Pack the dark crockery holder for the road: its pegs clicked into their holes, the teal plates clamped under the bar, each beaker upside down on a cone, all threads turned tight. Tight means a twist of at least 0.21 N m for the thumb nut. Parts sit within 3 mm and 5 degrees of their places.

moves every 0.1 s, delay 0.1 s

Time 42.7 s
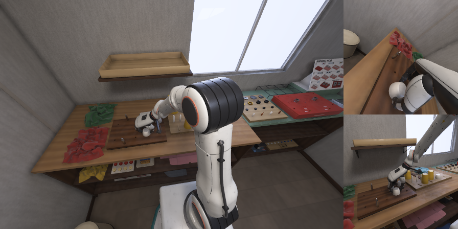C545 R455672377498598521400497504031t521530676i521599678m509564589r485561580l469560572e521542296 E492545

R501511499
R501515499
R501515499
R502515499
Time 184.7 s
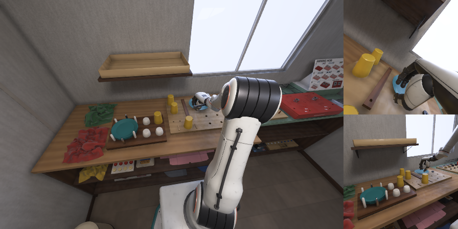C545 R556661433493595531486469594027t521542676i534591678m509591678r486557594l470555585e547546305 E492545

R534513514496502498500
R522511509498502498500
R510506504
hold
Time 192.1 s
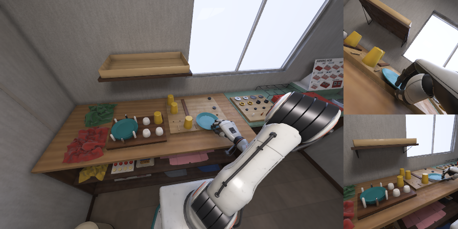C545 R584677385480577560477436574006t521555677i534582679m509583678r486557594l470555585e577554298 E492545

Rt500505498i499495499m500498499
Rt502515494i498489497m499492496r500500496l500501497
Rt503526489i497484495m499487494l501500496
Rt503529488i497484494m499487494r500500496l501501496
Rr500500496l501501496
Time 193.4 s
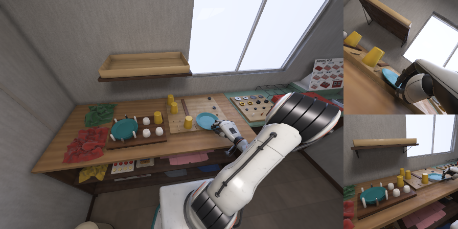C545 R584677385480577561477436573001t521557676i534579678m509580677r486558582l469559574e578554298 E492545

R499490500505500502500r499502498
R499489500509500503500
R499489499513500504500
R500488499516500505500
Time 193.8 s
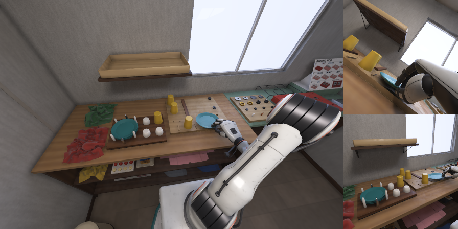C545 R583672385478569569479428566000t521559675i534579678m509580677r486560580l469559572e579555298 E492545

R500488500518500506500t503525489i496484493r500502499
R499488501518499506500
R499488502517499506500
R498484502512500504500t504523490m499486493
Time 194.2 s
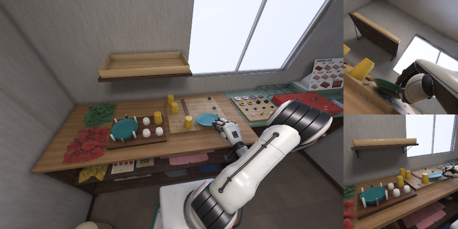C545 R583666386473548583485412546000t521562674i533580678m509582678r486561579l469559572e587564302 E492545

R494480504
R484475511t504522491i497483493m499484492
R473475519
R464475524
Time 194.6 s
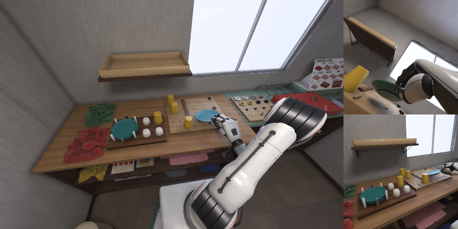C545 R579657390472542586487409540000t521562674i534580678m510582678r486561579l469559572e585562304 E492545

R459476526
R455477526501501500500
R455479524502502500500
R453481522502503500500
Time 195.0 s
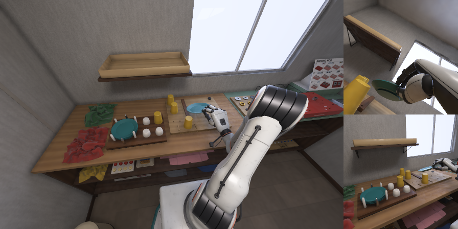C545 R561648402473543586487410541000t521562674i534580678m510582678r486561579l469559572e569554307 E492545

R451483520501503501500
R448485517501503501500
R448487513502504500500
R446489510502504500500t504521491m498483491
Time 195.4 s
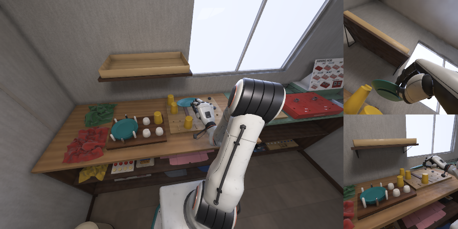C545 R540641411477542588490409541000t521562674i534580678m510582678r486561579l469559572e553549307 E492545

R445491507501505500500
R443492504501505500500
R444493499501505500500
R445495495501506500500
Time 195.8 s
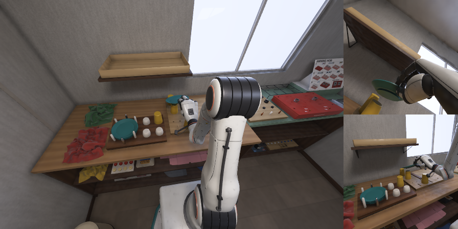C545 R517638414484542589493409541000t521562674i534580678m510582678r486561579l469559572e537546306 E492545

R445496492501506500500
R445497489501505500500
R446498486501505499500
R447498482501505499500
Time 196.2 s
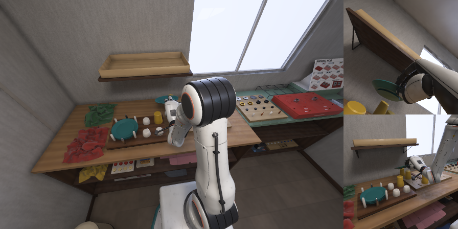C545 R493637411492542591497409541000t521562674i534580678m510582678r486561579l469559572e522545303 E492545

R449498479501505500500
R450499477501504500500
R450500475500504500500t504520492i496483493
R452500474500505500500
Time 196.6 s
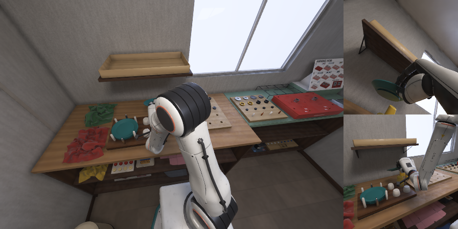C545 R471637402500541591499409541000t521562674i534580678m510582678r486561579l469559572e507547298 E492545

R453500473500505500500
R453501473500504500500
R453502472501504500500
R455503472501504500500
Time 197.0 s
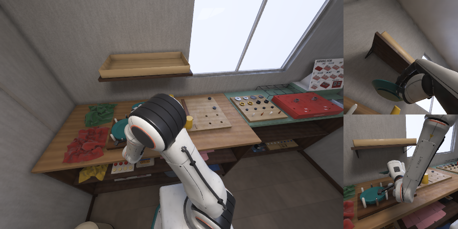C545 R450637391507541591503409541000t521562674i534580678m510582678r486561579l469559572e494551292 E492545

R455503471500503500500
R454504471500503500500t505520492m498482490
R455505471500503500500
R455507471500503500500
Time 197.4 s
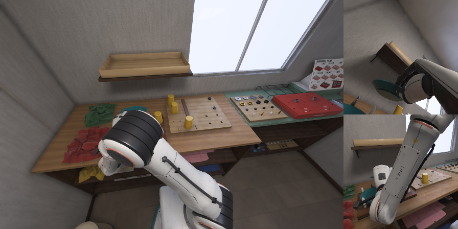C545 R429639378513541590505409541000t521562674i534580678m509582678r486561579l469559572e481557286 E492545

R458507472500502500500
R465508478500501500500
R476507485501501501500
R489504493
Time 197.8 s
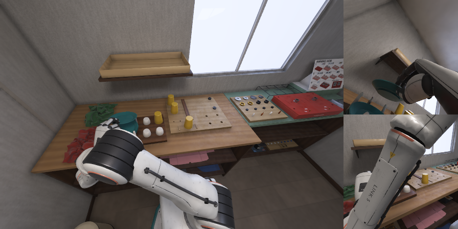C545 R413643368516541590507409540000t521562674i534580678m509582678r486561579l469559572e470566280 E492545

R498500498500499500500
hold
hold
hold
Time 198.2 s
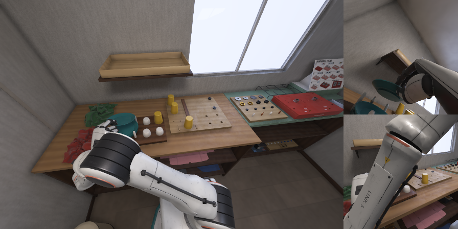C545 R411644366516541590507409540000t521562674i534580678m509582678r486561579l469559572e468569279 E492545

Rt505519493i496482493
R502498500
R503498501
hold
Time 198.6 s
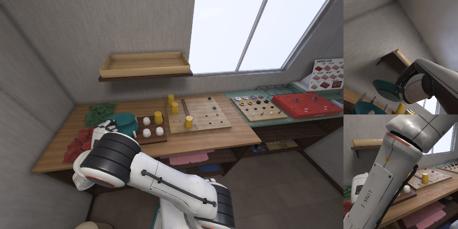C545 R411644366516541590507409540000t521561675i533580678m509581678r486561579l469559572e468568279 E492545

hold
hold
R501508497
R502517495501501501500
R501521496
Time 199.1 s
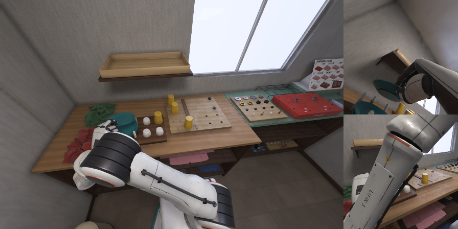C545 R411645366516541590507409541000t521561675i533580678m509581678r486561579l469559572e468569279 E492545

R501521499499500501500
R501517501496500501500
R502512502494500501500
R501510500492500501500
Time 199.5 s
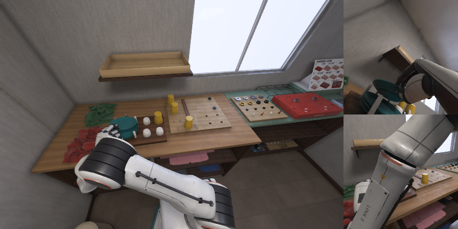C545 R411654366516543589509410542000t521561675i533580678m509581678r486561579l469559572e464574280 E492545

R500510499490500502500
R500509497489500502500
R500509497489499502500
R501509498489499502500
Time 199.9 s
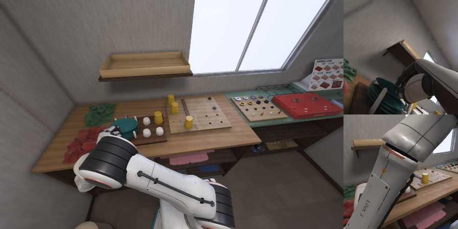C545 R411660365515555582511417554000t521560675i533579678m509580677r486561579l469559572e466572279 E492545

R501507499489500502500
R501506500490500502500
R501505501492500502500
R502502502495500501500t504523491m499487493
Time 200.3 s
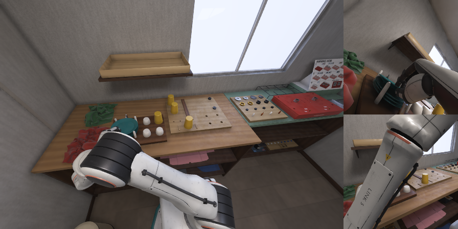C545 R411665364513568573513426566000t521558676i533578678m509579676r486561579l469559572e469568279 E492545

hold
R501499501
hold
hold
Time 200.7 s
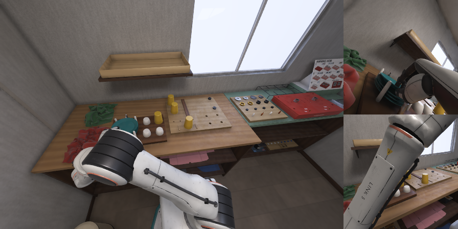C545 R411666365512571570513429569000t521558676i533578678m509578676r486561579l469559572e470566280 E492545

hold
Rt502512496i499492497m499493497
R501498499t500499500i500499500m500499500
Ri500501500m500501500
R501497498t500499500i500502500m500502500
R501497497t500499500i500503500m500503500
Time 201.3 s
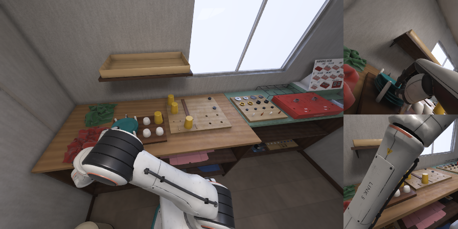C545 R411665365513571570513429569003t521555677i533579678m509579676r486561579l469559572e470566280 E492545

R501496497t500498500i500503500m500503500
R500495496t500497500i500503500
R500492494t501498499m500500499
R500485491m500498500
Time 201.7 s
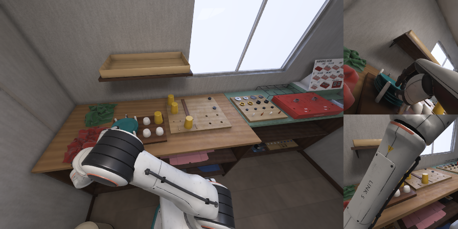C545 R410664364512571570514429569009t521553677i533583678m509582676r486561579l469559572e471565279 E492545

R500478491t500498499m500499500r500499502l500499502
R499471493t500497500m500501501
R500468496m500502501r500497508l501497507
R501471498t500499501i501500500m500502501r500498505l501498504
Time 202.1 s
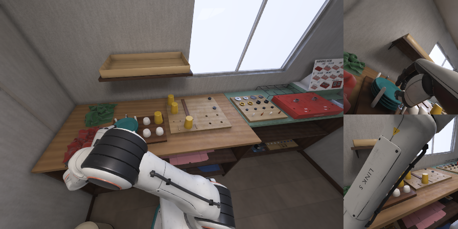C545 R410656360512571570513429569011t521550676i533584678m508581676r486560581l469558574e475561277 E492545

R501480499m500502501r500498509l501498508
R501489500r500499507
Rr500499506l501499505
hold
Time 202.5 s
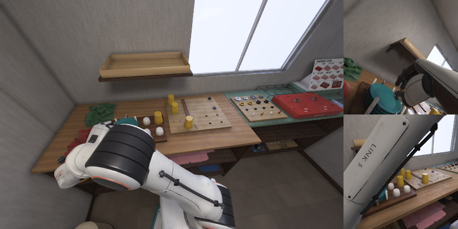C545 R410646360512571569513429570013t521549677i534583678m509584678r486557591l469556582e479557275 E492545

Rr500500501l500500501
Rr500500501l500500501
hold
hold
R501500499
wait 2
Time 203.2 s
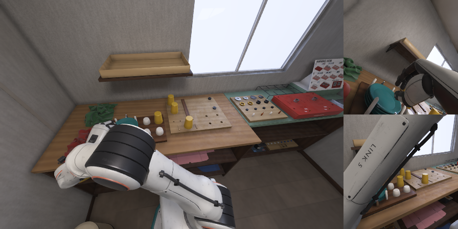C545 R410647360512571570513429569013t521549677i534583678m509584678r486557594l470555585e479557275 E492545

R501499500
hold
R504500504499501500500
R510502510499502501500
R518504520498504501500
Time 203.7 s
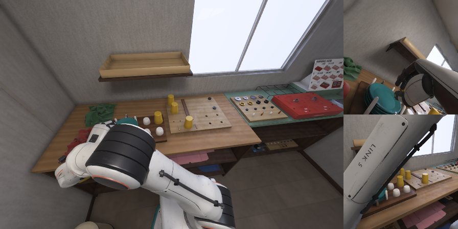C545 R411647361513571569514430570013t521549677i534583678m509584678r486557594l470555585e479557276 E492545

R525505529496506501500
R530505536495507502500
R532504538496508502500
R532506537496508501500
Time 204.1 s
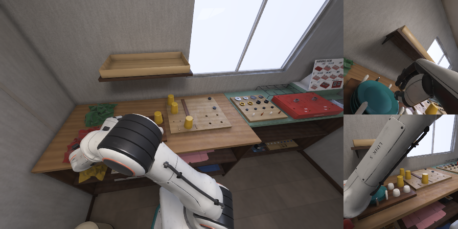C545 R422650374517575563522434572013t521549677i534583678m509584678r486557594l470555585e482556281 E492545

R532508537496508501500
R531511536496507501500
R531513536497507501500
R526513530498506501500
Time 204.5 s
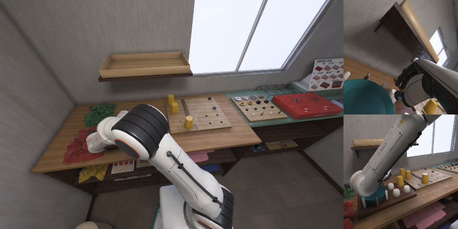C545 R436655389523580556532440573013t521549677i534583678m509584678r486557594l470555585e485556289 E492545

R519511521498504500500
R512512511499502500500
R505516503
R501517499
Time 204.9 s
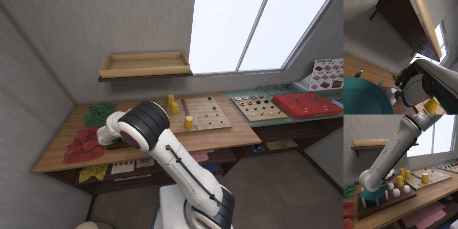C545 R443661397526582552536442573013t521549677i534584678m509584678r486557594l470555585e485558296 E492545

R499513498
R499508499
R498503499
R497501498t500498500
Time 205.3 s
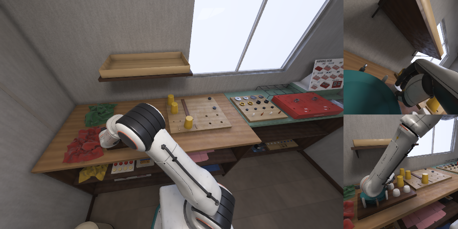C545 R442666397526581552536442573012t521551676i534584678m509584678r486557594l470555585e482562297 E492545

R497500498
R498499498
Rt501497501
R502499500
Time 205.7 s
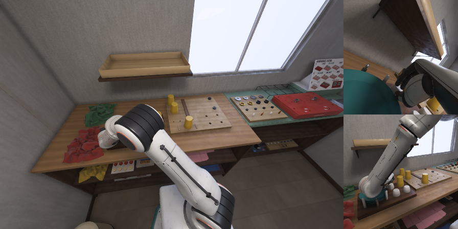C545 R441666397526581552536442573012t520551676i534584678m509584678r486557594l470555585e481562297 E492545

R505498501t502496501
R506495501
R505490501t501499500
R504481500t500501500
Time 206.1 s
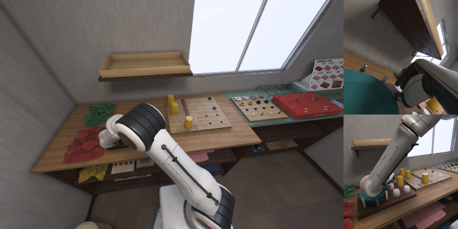C545 R442665397525581552536442573016t522547677i534584678m509584678r486557594l470555585e482561297 E492545

R503471500t499502500
R502468499
R501472499
R501481499
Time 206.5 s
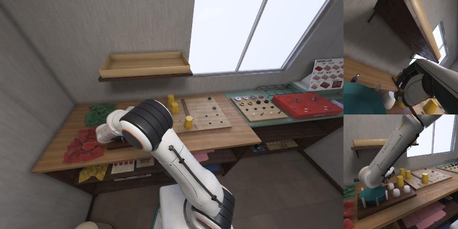C545 R443654397525581552536442573014t521549677i534584678m509584678r486557594l470555585e487556295 E492545

R501491500
hold
hold
hold
R490500496
